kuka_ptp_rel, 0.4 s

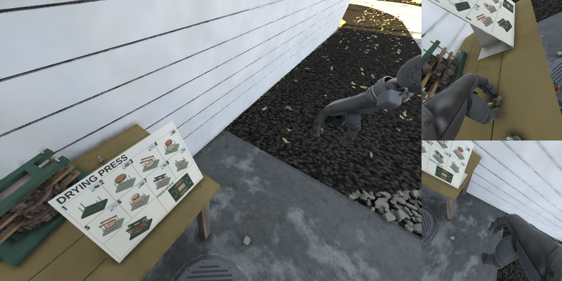R joints 86 79 -72 108 96 -79 -6, 397 -370 337, -17 -12 -98, 80 56 -21, 54, tips 15 12 124, 24 81 126, 6 81 126, -10 40 66, -21 39 60. L joints -50 1 60 115 76 -69 -68, 44 457 24, 0 0 -100, -99 16 0, 33, tips 15 -23 125, 24 -71 125, 7 -70 126, -10 -40 66, -21 -39 60. Torso joints 393. Base. Camera 67 -4 685, 68 -2 -73, -4 -100 0

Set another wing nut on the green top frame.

L: PTP_REL {A1 0.47, A2 -0.14, A3 -0.61, A4 -1.03, A5 -0.37, A6 0.58, A7 -0.85}
L: GRIP(18.1)
L: SET_thumb({thumb_x 0.1, thumb_y -5.7, thumb_z 0.1})
L: SET_index({index_x 0.0, index_y 5.3, index_z 0.0})
L: SET_middle({middle_x 0.0, middle_y 7.1, middle_z 0.1})
